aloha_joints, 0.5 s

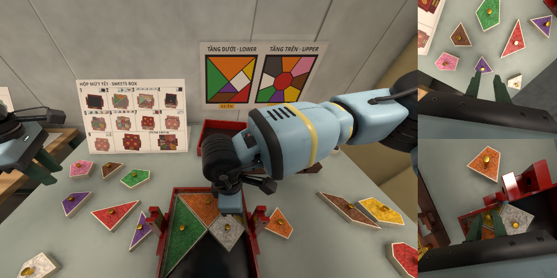R joints 136 15 -109 115 -80 87 12, 388 -80 49, -3 -29 -96, -99 12 0, 22. L joints 144 76 -98 119 -78 100 -24, 417 383 162, 0 0 -100, -92 -39 0, 29. Torso joints 342. Base. Head 0 41. Camera 219 0 450, 75 0 -66, 0 -100 0
[2.519, 1.331, -1.708, 2.074, -1.370, 1.741, -0.420, 0.26, 2.375, 0.268, -1.904, 2.007, -1.392, 1.521, 0.212, 0.20, 0.342, 0.000, 0.000, 0.000, 0.001, 0.724]

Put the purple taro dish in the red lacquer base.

[2.478, 1.303, -1.689, 2.194, -1.350, 1.668, -0.354, 0.26, 2.453, 0.312, -1.808, 2.024, -1.297, 1.584, 0.159, 0.20, 0.342, 0.000, 0.000, 0.000, 0.002, 0.724]
